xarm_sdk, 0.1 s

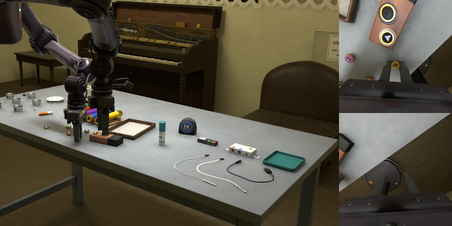R 379 -149 131, 0 0 -100, 14 -99 0, 42. L 314 94 18, 0 0 -100, -34 -94 0, 20. Camera 204 -1439 578, 28 91 -29, 96 -29 3
right.set_servo_cartesian([378.5, -149.1, 131.2, 179.8, 0.0, 7.9])
right.set_gripper_position(323)
left.set_servo_cartesian([314.2, 94.5, 18.0, -179.9, -0.2, -20.0])
left.set_gripper_position(158)

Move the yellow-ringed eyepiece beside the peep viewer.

right.set_servo_cartesian([375.2, -145.5, 127.1, 179.9, 0.1, 7.8])
left.set_servo_cartesian([314.2, 95.0, 16.5, -179.9, -0.3, -19.9])
left.set_gripper_position(0)
